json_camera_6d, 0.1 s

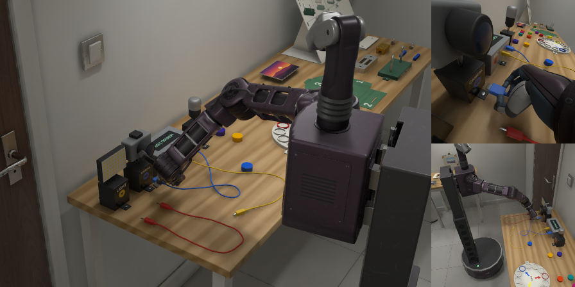R -159 116 1888, -45 60 66, 54 -42 73, 3, tips 15 26 91, 15 54 92, 5 29 64, -9 36 47, -18 32 46. Base. Camera 1128, 2 -85 -52
{"arm": {"position": [-0.159, 0.116, 1.888], "rotation": [-0.716, -0.684, 0.136, 0.536, -0.415, 0.735], "gripper": 0.003, "thumb": [0.015, 0.026, 0.091], "index": [0.015, 0.054, 0.092], "middle": [0.005, 0.029, 0.064], "ring": [-0.009, 0.036, 0.047], "little": [-0.018, 0.032, 0.046]}, "base": [0.000, 0.000, 0.000]}

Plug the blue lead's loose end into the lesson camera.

{"arm": {"position": [-0.173, 0.111, 1.895], "rotation": [-0.717, -0.684, 0.136, 0.536, -0.416, 0.735], "gripper": 0.000, "thumb": [0.018, 0.053, 0.071], "index": [0.021, 0.026, 0.069], "middle": [0.005, 0.029, 0.063], "ring": [-0.009, 0.036, 0.047], "little": [-0.017, 0.032, 0.046]}, "base": [0.000, 0.000, 0.000]}
